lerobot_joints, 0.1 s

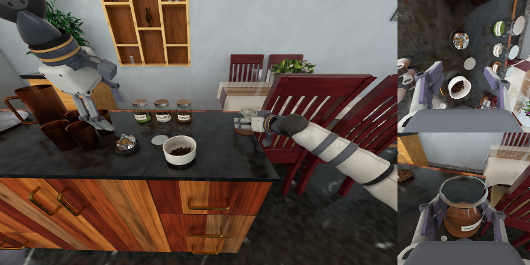R joints 79 44 121 89 -138 -41 32, 658 -203 44, 87 27 -42, 30 -96 0, 77. L joints 164 47 53 102 -68 -75 127, 453 242 186, 41 -3 -91, 90 -14 41, 86. Torso joints 415. Camera 125 2 339, 83 2 -56, 2 -100 0
{"right_j1.pos": 78.5, "right_j2.pos": 44.4, "right_j3.pos": 121.1, "right_j4.pos": 89.2, "right_j5.pos": -138.2, "right_j6.pos": -41.2, "right_j7.pos": 31.7, "right_grip.pos": 64, "left_j1.pos": 164.1, "left_j2.pos": 47.0, "left_j3.pos": 52.9, "left_j4.pos": 102.2, "left_j5.pos": -67.5, "left_j6.pos": -74.8, "left_j7.pos": 126.8, "left_grip.pos": 72, "t1.pos": 414.6}

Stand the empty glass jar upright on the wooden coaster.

{"right_j1.pos": 78.4, "right_j2.pos": 44.5, "right_j3.pos": 121.2, "right_j4.pos": 89.5, "right_j5.pos": -138.3, "right_j6.pos": -41.3, "right_j7.pos": 31.9, "right_grip.pos": 83, "left_j1.pos": 164.1, "left_j2.pos": 47.0, "left_j3.pos": 52.9, "left_j4.pos": 102.2, "left_j5.pos": -67.5, "left_j6.pos": -74.8, "left_j7.pos": 126.8, "left_grip.pos": 72, "t1.pos": 414.7}
